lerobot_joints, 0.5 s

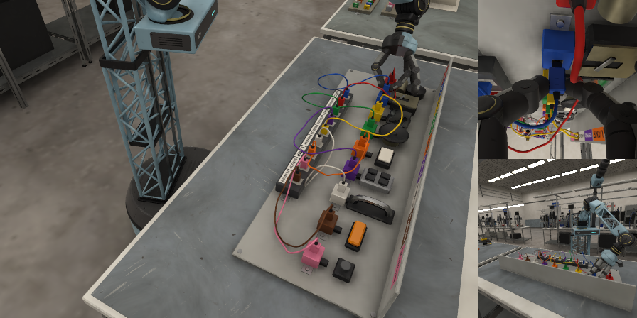R joints 0 63 19 70 -52 77 52, 844 -18 89, -14 -59 -79, 97 -26 2, 13, tips 0 -20 175, 30 94 177, 0 17 178, -30 93 176. Torso joints 633. Base. Camera 528 -1200 773, -13 71 -69, 98 18 0
{"j1.pos": 0.1, "j2.pos": 62.6, "j3.pos": 18.6, "j4.pos": 69.7, "j5.pos": -51.8, "j6.pos": 77.1, "j7.pos": 51.7, "grip.pos": 9, "thumb_x.pos": 0.0, "thumb_y.pos": -20.1, "thumb_z.pos": 175.0, "index_x.pos": 30.3, "index_y.pos": 94.2, "index_z.pos": 177.0, "middle_x.pos": 0.0, "middle_y.pos": 16.6, "middle_z.pos": 177.5, "ring_x.pos": -30.3, "ring_y.pos": 93.2, "ring_z.pos": 176.2, "t1.pos": 633.2, "forward.pos": 0.0, "left.pos": 0.0, "turn_left.pos": 0.0}

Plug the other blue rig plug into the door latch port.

{"j1.pos": -0.2, "j2.pos": 63.3, "j3.pos": 18.3, "j4.pos": 69.3, "j5.pos": -52.0, "j6.pos": 76.9, "j7.pos": 52.0, "grip.pos": 0, "thumb_x.pos": 0.0, "thumb_y.pos": 0.9, "thumb_z.pos": 166.0, "index_x.pos": 30.3, "index_y.pos": 94.2, "index_z.pos": 176.0, "middle_x.pos": 0.0, "middle_y.pos": -16.4, "middle_z.pos": 160.5, "ring_x.pos": -30.3, "ring_y.pos": 93.3, "ring_z.pos": 176.2, "t1.pos": 633.1, "forward.pos": 0.0, "left.pos": 0.0, "turn_left.pos": 0.0}
